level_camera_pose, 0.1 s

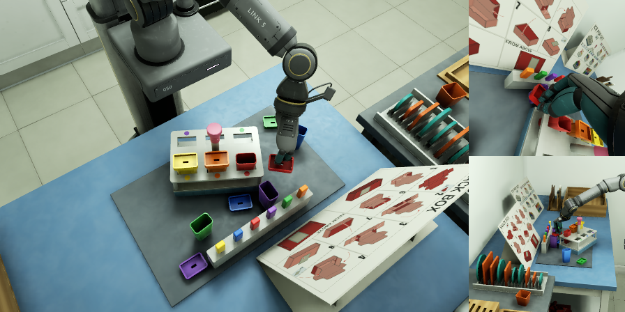R 120 647 377, -3 100 7, -19 6 -98, 0, tips 13 34 104, 19 44 105, 3 45 105. Base. Camera 785, 1 87 50, 100 -2 0
R530662344497600507481506402000t500500500i500500500m500500500 B500500500

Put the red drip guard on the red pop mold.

R520650346494599512495512401000t502515494i498491496m501494497
